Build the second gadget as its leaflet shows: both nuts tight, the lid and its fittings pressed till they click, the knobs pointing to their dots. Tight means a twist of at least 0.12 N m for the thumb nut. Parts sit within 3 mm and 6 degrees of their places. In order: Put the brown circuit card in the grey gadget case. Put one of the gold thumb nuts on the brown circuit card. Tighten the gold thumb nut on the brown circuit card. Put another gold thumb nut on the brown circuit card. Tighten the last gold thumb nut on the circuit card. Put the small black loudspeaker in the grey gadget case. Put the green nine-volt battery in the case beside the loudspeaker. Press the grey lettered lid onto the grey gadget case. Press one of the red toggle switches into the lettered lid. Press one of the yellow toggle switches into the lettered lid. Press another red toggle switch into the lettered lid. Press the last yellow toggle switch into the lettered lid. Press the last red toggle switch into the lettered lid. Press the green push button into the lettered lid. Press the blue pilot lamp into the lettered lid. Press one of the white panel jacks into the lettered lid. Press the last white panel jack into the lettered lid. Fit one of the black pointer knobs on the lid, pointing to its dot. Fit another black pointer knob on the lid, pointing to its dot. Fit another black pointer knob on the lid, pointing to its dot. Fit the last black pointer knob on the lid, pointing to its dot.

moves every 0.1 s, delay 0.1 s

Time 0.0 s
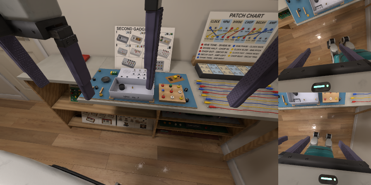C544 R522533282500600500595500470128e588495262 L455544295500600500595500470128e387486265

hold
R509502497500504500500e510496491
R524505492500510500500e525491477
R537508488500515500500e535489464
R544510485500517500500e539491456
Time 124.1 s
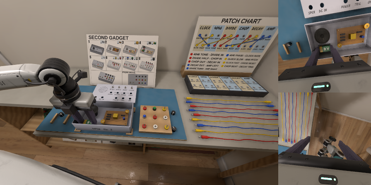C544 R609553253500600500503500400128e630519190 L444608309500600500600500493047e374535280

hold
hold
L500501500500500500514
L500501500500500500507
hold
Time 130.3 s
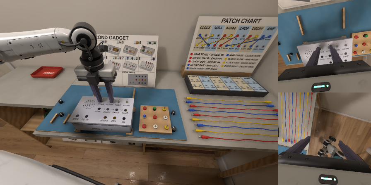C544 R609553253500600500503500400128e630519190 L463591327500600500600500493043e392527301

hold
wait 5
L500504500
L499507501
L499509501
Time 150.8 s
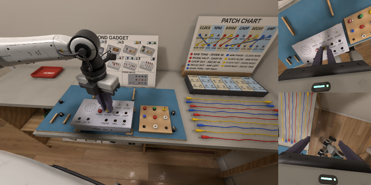C544 R609553253500600500503500400128e630519190 L467593316500600500595500468016e393528301

L500509500
L500509500
L500507500
L500506500
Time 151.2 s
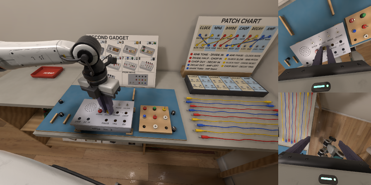C544 R609553253500600500503500400128e630519190 L467596316500600500595500468016e393530302

hold
hold
L500502500
L500499500
L500498500
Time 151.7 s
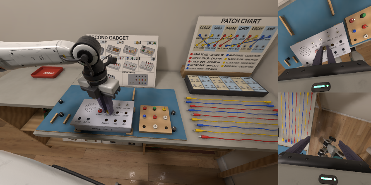C544 R609553253500600500503500400128e630519190 L467596316500600500595500468016e393529301

hold
hold
L500498500500500500515
L500498500500500500510
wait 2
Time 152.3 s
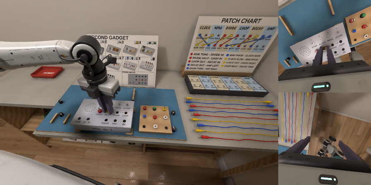C544 R609553253500600500503500400128e630519190 L467596316500600500595500468026e393529301

hold
hold
L500499500
L500494500
L504485501
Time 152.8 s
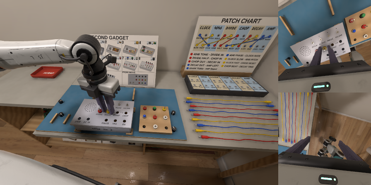C544 R609553253500600500503500400128e630519190 L467595316500600500595500468026e393529301

L510475503e511486506
L521475507
L535485510
L543495513
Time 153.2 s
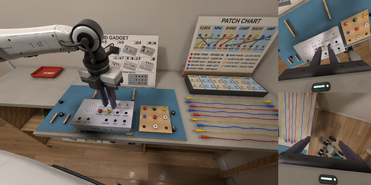C544 R609553253500600500503500400128e630519190 L474585318500600500595500468026e402524307

L546499515
L546501514
L546503514
L541510513e539500510
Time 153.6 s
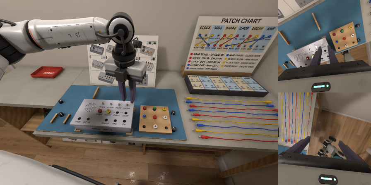C544 R609553253500600500503500400128e630519190 L494585324499600499595501468026e423523315

L532520510
L521528507
L511531504
L504526502
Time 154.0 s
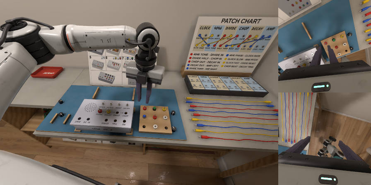C544 R609553253500600500503500400128e630520190 L506594328499600499595501468026e433527317

L502514501
L500505500
hold
hold
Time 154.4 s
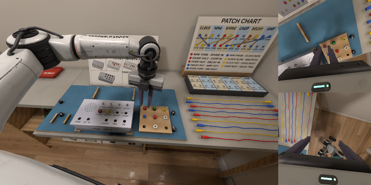C544 R609553253500600500503500400128e630520190 L507600328500600500595500468026e433529318

hold
L500500500
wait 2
L500510500
L501518500
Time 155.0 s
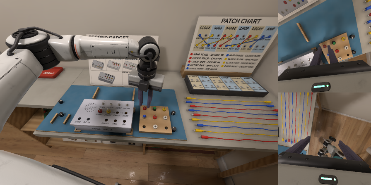C544 R609553253500600500503500400128e630520190 L507602329500600500595500468026e433530318

L500516500
L500509500
L500504499
hold
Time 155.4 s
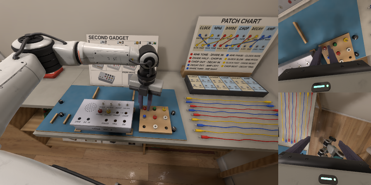C544 R609553253500600500503500400128e630520190 L507606328500600500595500468026e433532318

hold
L500500500500500500474
hold
hold
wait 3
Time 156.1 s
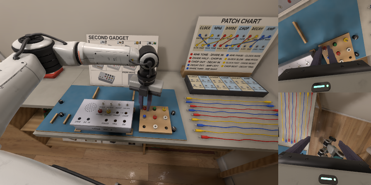C544 R609553253500600500503500400128e630520190 L507607328500600500595500468016e433532318

L500499500
L500492500
L500482500
L498472499
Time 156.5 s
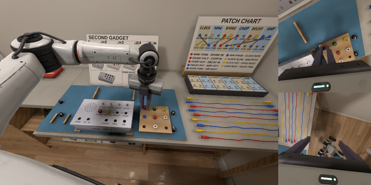C544 R609553253500600500503500400128e630520190 L507603328500600500595500468016e433530318

L494466498
L485466494
L474469490e475483493
L465478485
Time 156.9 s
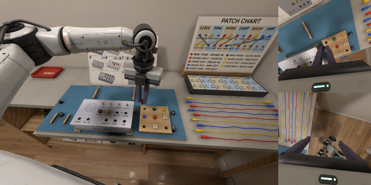C544 R609553253500600500503500400128e630520190 L502590326500600500595500468016e429525317

L460489482
L458496482
L458501482
L467508486
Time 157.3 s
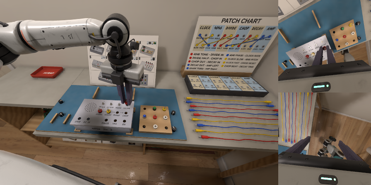C544 R609553253500600500503500400128e630519190 L485585319501600501595500468016e412522311

L477514490
L488513495
L497507499
L500503500
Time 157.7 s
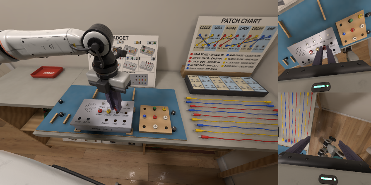C544 R609553253500600500503500400128e630519190 L476590315500600500595500468016e402526307

L500501500
hold
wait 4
L500503500
L500507500
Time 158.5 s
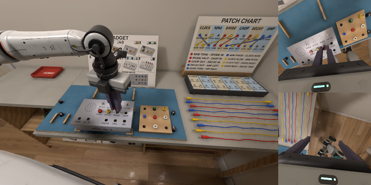C544 R609553253500600500503500400128e630519190 L476590315500600500595500468016e402526307

L499509500
L499509500
L500508500
L501508500
